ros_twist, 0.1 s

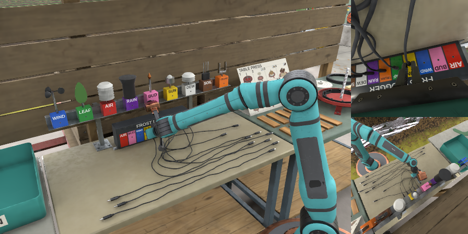R 783 379 59, 82 -5 -57, 6 100 0, 10. Camera -346 925 768, 76 -47 -44, -54 -84 -4

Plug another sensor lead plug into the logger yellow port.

twist: {linear: {x: 0.033, y: -0.003, z: -0.001}, angular: {x: 0.00, y: 0.00, z: 0.00}}
gripper: {position: 0.000}
